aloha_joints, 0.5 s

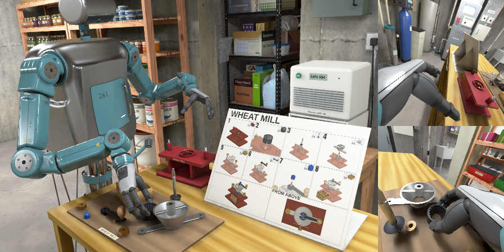R joints 9 29 -20 115 -13 -88 109, 473 -329 38, 48 13 -87, 26 -97 0, 45, tips 15 18 124, 24 78 125, 6 77 125. L joints -11 42 11 130 70 -56 46, 388 215 167, 4 -82 -57, -99 -12 9, 96, tips 15 12 123, 21 -106 124, 4 -106 125. Torso joints 374. Base. Camera 1002 -1079 550, -43 85 -29, 90 43 -7
[-0.188, 0.725, 0.189, 2.276, 1.226, -0.982, 0.808, 1.00, 0.015, 0.012, 0.123, 0.021, -0.106, 0.124, 0.004, -0.106, 0.125, 0.151, 0.512, -0.349, 1.999, -0.220, -1.538, 1.909, 0.46, 0.015, 0.018, 0.124, 0.024, 0.078, 0.125, 0.006, 0.077, 0.125, 0.374, 0.000, 0.000, 0.000]

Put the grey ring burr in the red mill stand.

[-0.189, 0.725, 0.190, 2.278, 1.226, -0.982, 0.808, 1.00, 0.015, 0.012, 0.123, 0.021, -0.106, 0.124, 0.004, -0.106, 0.125, 0.246, 0.469, -0.458, 2.195, -0.226, -1.732, 1.793, 0.31, 0.017, 0.043, 0.118, 0.022, 0.063, 0.123, 0.006, 0.064, 0.122, 0.375, 0.000, 0.000, 0.000]
